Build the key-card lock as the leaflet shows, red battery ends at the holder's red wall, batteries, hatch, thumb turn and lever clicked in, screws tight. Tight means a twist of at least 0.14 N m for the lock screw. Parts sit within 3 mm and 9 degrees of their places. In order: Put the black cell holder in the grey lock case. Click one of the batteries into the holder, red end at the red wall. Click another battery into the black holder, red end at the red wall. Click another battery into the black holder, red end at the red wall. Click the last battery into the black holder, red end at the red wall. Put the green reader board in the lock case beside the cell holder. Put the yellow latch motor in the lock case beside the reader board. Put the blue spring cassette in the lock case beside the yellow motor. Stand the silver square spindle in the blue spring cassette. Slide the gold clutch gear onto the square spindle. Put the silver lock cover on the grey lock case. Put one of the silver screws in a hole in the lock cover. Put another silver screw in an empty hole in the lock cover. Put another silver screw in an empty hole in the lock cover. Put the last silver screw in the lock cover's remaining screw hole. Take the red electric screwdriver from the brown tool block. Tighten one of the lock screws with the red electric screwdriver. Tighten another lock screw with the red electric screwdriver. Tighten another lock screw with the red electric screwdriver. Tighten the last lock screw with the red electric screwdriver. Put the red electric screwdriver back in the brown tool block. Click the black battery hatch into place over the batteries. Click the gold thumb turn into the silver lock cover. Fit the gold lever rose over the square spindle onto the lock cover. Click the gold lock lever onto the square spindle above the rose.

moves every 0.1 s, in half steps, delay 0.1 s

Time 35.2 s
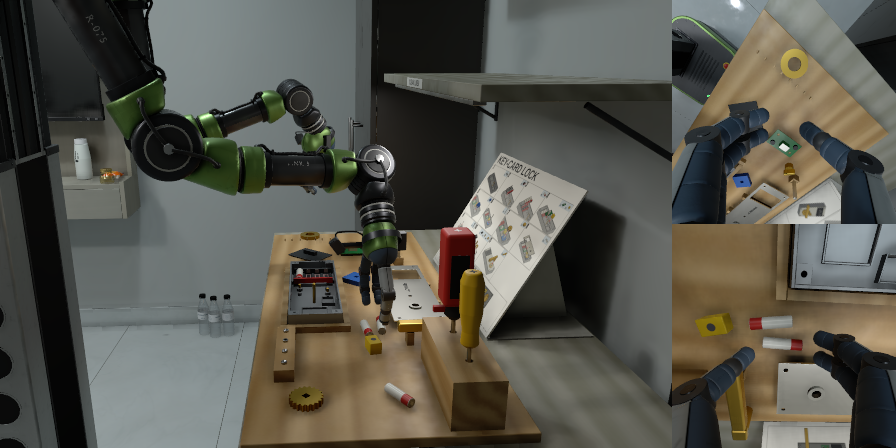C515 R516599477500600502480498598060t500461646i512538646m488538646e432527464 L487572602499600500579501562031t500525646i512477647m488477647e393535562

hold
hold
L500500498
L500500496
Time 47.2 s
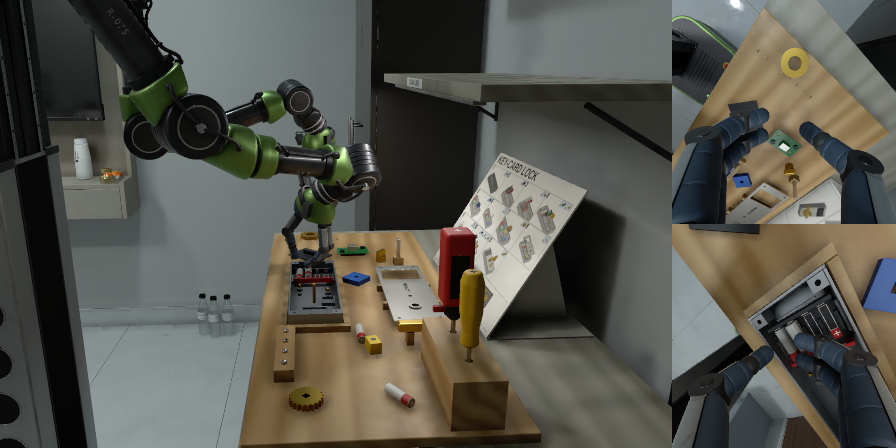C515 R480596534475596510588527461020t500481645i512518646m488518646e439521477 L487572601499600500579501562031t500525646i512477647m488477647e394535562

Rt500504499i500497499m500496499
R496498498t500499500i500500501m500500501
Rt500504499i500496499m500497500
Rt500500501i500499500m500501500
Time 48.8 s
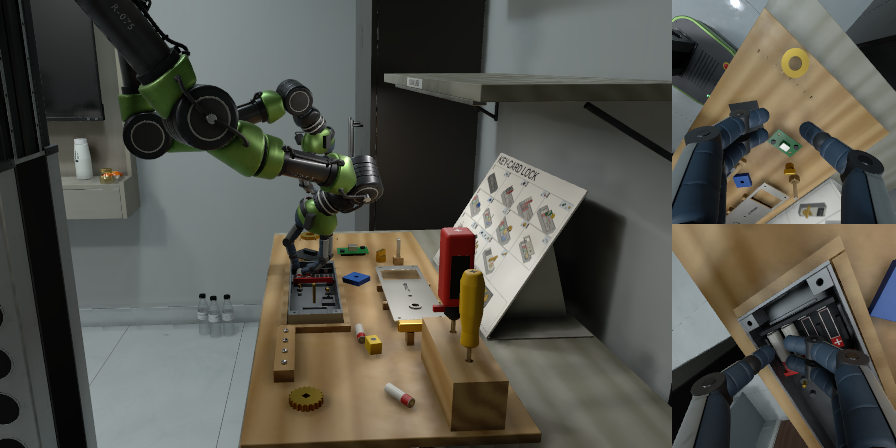C515 R481601533475596511589527464009t500482645i512508642m488508643e443518479 L487572601499600500579501562031t500525646i512477647m488477647e394535562

Ri500516507m500518506
Ri500518507m500519506
Ri500520507m500521506
R495514495i500522508m500523506 L500498498
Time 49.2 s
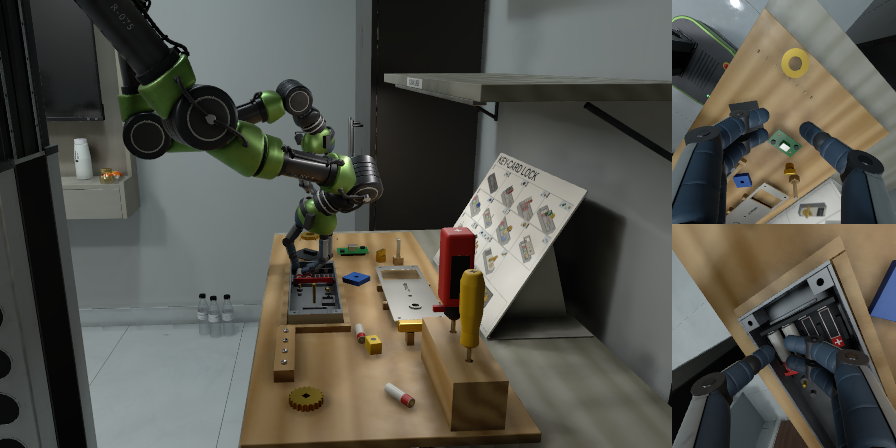C515 R480601533475596511589527464010t500482645i512509643m488509644e443518479 L487572601499600500579501562031t500525646i512477647m488477647e394535563

R495506495i500523508m500524506e504488502 L500488498e498492500
R495492495i500524509m500525507e504474502 L500474498e498476500
R497480496i500526508m500525506e506458503 L500462500e498464500
R499476494i500525506m500522504e508458503 L500464500e498462500
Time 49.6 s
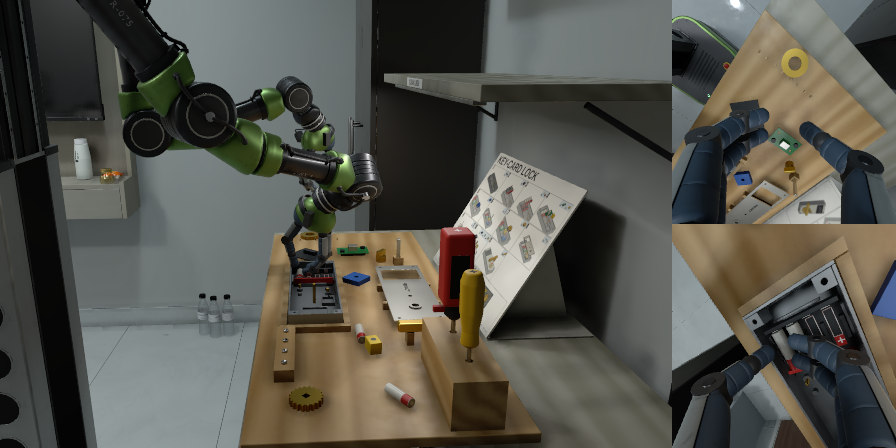C515 R480600533475596511589528465017t500482645i512514647m488517647e442517479 L487570601499600500579501562031t500525646i512477647m488477647e394533563

R501482494m500517503e506470503 L498476498e498474500
Ri500496498m500509501
Ri500486497m500492499
Ri500483496m500484497
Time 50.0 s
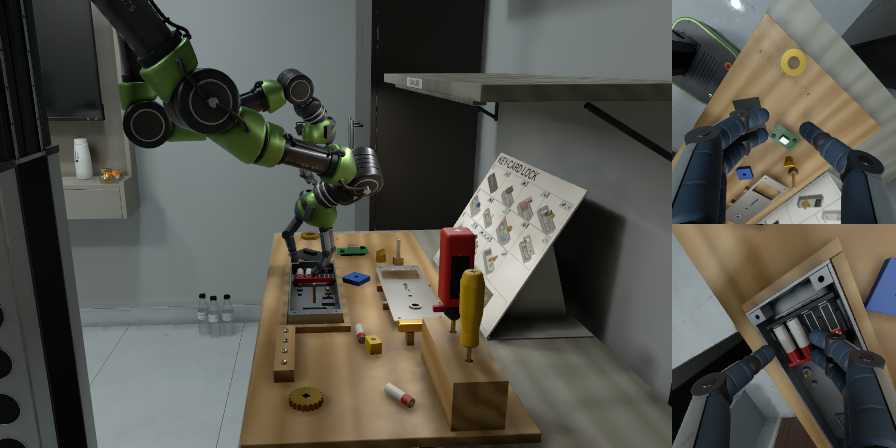C515 R480597532474596510589528464035t500482645i512531650m488535651e443511479 L487566601499600500579501562031t500525646i512477647m488477647e394528562

Ri500489497m500483496
Ri500494498
R498498498t500496500i500501499m500499498
R501488494505500493500
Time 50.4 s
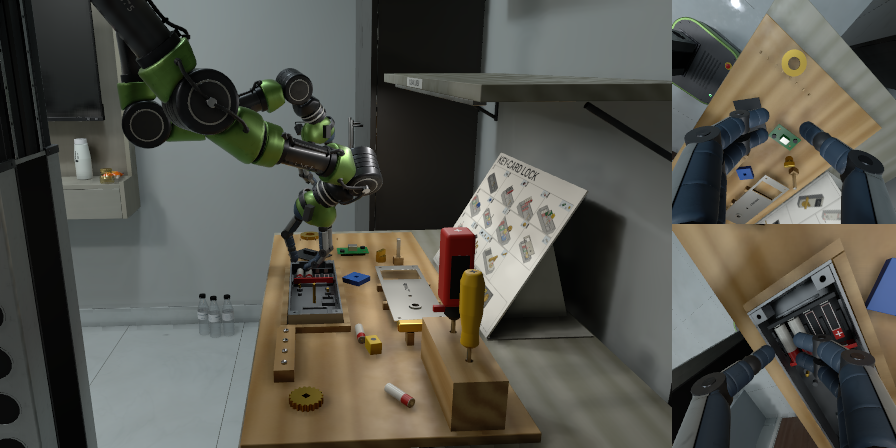C515 R480597532474596510589528464019t500482645i512518647m488518647e443512479 L487566601499600500579501562031t500525646i512477647m488477647e393528562

R504474484510498485500i500503500m500503500
R513468457518492470500
R525470426521484456500
R541478394519478446500
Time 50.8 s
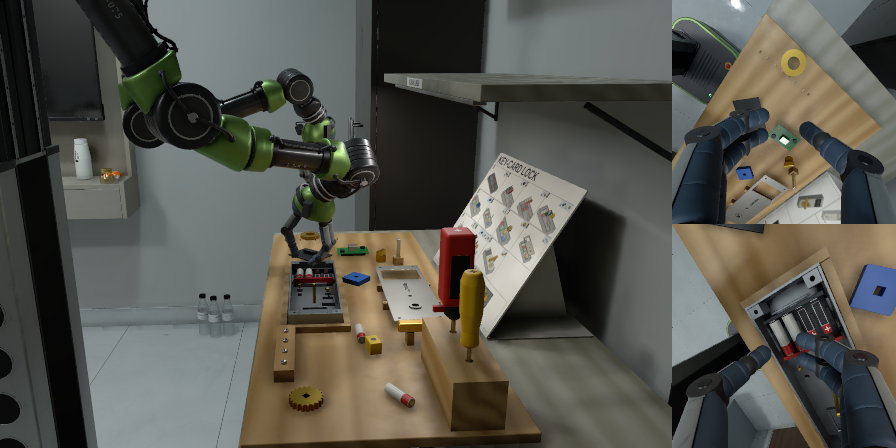C515 R482593529485597516593520468026t500478645i512520647m488521646e436517474 L487566602499600500579501562031t500525646i512477647m488477647e393528562

R552486373511474443500
R561492364499472445500
R565498361490472452500
R567500363481472459500
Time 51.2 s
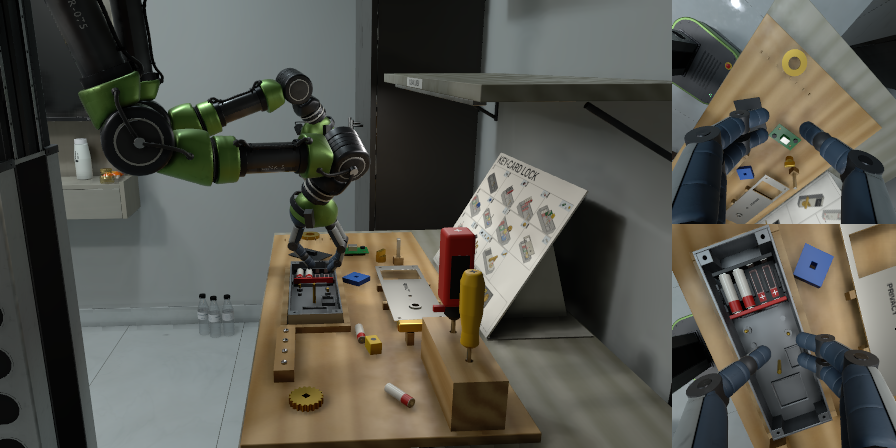C515 R492591508514596522598490484026t500478645i512521647m488521647e423524462 L487566601499600500579501562031t500525646i512477647m488477647e394528562

R567502363474472467500
R567510363470472480500
R565518367466472496500
R556530392470476512500
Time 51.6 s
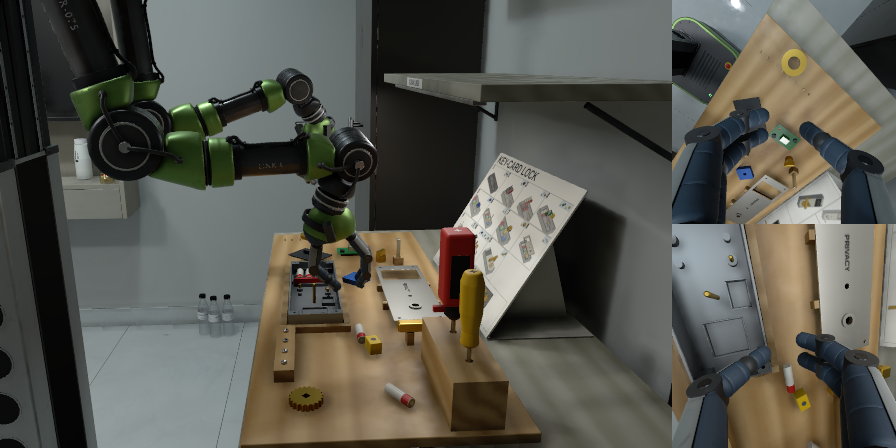C515 R504592484528595513596472503026t500478645i512521647m488521647e421525457 L487566601499600500579501562031t500525646i512477647m488477647e394528562

R541536424477482525500
R525534459484490532500
R512526481488496533500
R505514495493498523500
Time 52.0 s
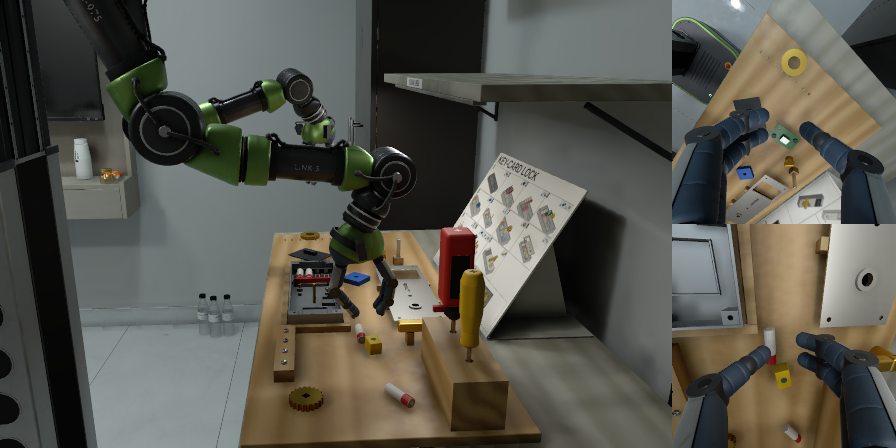C515 R511598471513599503598487516026t500478645i512521647m488521647e436520458 L487566601499600500579501562031t500525646i512477647m488477647e394528562

hold
R496500500
hold
hold
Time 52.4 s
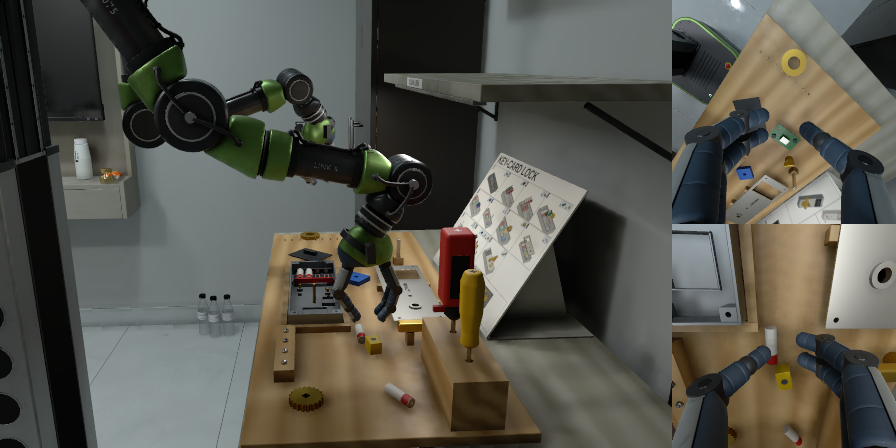C515 R511599471505600501598495516026t500478645i512521647m488521647e445515459 L487566601499600500579501562031t500525646i512477647m488477647e393528562

R492500499501512492500t500499500i500502500m500501500
R484500498504522484500
R476502495505530478500
R476500495507530479500t500499500m500501500
